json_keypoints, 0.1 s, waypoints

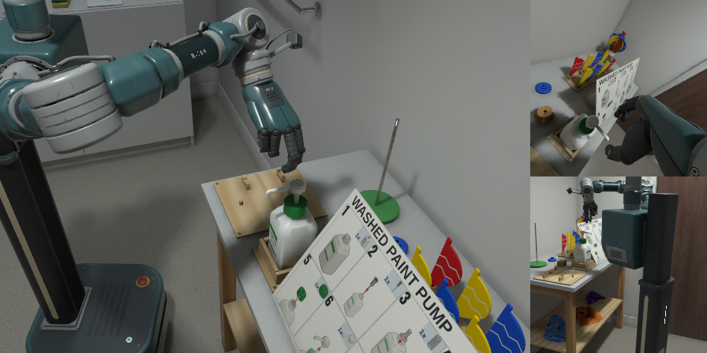R 546 -228 299, -1 0 -100, 56 -83 0, 52, tips 15 13 124, 24 80 125, 6 80 125, -10 40 66, -21 39 60. Base. Camera 499 -914 816, 3 77 -64, 100 -1 4
{"arm": {"points": [547.1, -228.4, 419.5, 526.4, -198.3, 299.7, 566.6, -257.9, 299.3], "thumb": [14.6, 13.1, 124.4], "index": [24.0, 79.9, 125.4], "middle": [6.3, 80.1, 125.3], "ring": [-9.7, 40.2, 65.7], "little": [-21.5, 38.8, 59.6]}, "base": [0.0, 0.0, 0.000]}

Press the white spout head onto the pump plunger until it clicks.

{"done": true}
